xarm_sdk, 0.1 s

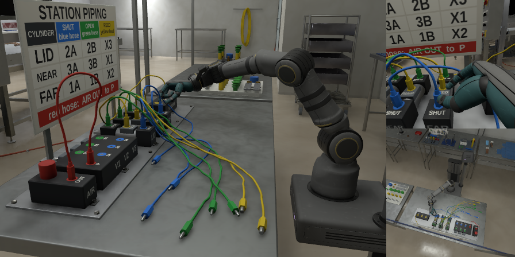R 617 -67 86, 33 74 -59, 94 -30 14, 8, tips 16 26 104, 13 56 105, 6 37 55. Base. Camera 293 1011 357, 19 -93 -31, -98 -20 0
arm.set_servo_cartesian([616.7, -67.2, 85.9, 166.3, -52.6, 83.1])
arm.set_gripper_position(86)
arm.move_thumb(15.5, 26.0, 103.8)
arm.move_index(12.9, 56.2, 105.2)
arm.move_middle(5.9, 37.4, 54.5)
base.move(0.0, 0.0, 0.0)

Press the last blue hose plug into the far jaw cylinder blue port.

arm.set_servo_cartesian([597.9, -71.6, 129.9, 166.8, -52.6, 82.9])
arm.set_gripper_position(133)
arm.move_thumb(13.8, 22.5, 104.0)
arm.move_index(12.9, 56.7, 105.1)
arm.move_middle(4.9, 37.5, 59.6)
base.move(0.0, 0.2, 0.0)
